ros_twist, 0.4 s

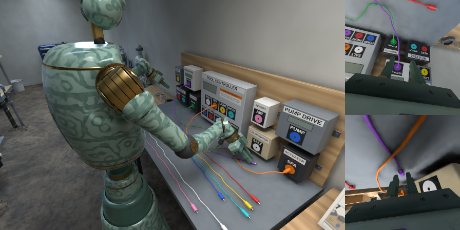R 574 -299 28, 37 -59 -71, 84 54 -1, 20. L 443 339 242, 70 2 -72, -1 100 1, 40. Base. Camera -37 -734 655, 38 79 -48, 89 -46 -6

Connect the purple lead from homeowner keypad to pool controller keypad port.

right_twist: {linear: {x: 0.000, y: 0.001, z: -0.034}, angular: {x: -0.01, y: 0.00, z: 0.00}}
right_gripper: {position: 0.020}
left_twist: {linear: {x: 0.000, y: 0.000, z: 0.000}, angular: {x: 0.00, y: 0.00, z: 0.00}}
left_gripper: {position: 0.040}
cmd_vel: {linear: {x: 0.000, y: 0.000}, angular: {z: 0.000}}
